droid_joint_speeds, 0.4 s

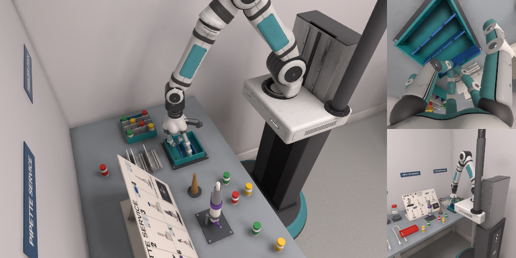R joints 10 29 124 9 25 -18, 491 -60 73, 5 6 -100, 100 -2 5, 1, tips 0 -7 146, 89 -29 145, 6 7 147, -6 7 148, -90 -29 145. Torso joints 712. Base. Camera 730 696 947, -27 -65 -71, -92 39 0

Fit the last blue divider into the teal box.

[-0.04, 0.01, 0.00, -0.17, -0.03, 0.18, 1.00, 0.000, 0.000, 0.000, 0.000, 0.000, 0.000, 0.000, 0.000, 0.000, 0.000, 0.000, 0.000, 0.000, 0.000, 0.000, 0.000, 0.000, 0.000, 0.000]
